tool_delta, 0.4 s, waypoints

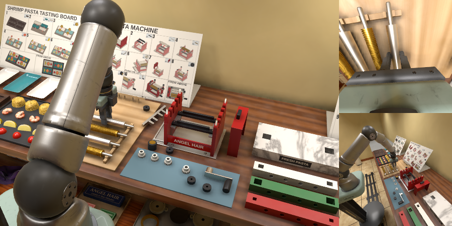R -224 744 984, 0 100 0, 38 1 93, 25. Base. Camera 777, 1 59 81, 100 -2 0

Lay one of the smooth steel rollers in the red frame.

R415530395492500500476 B500500500
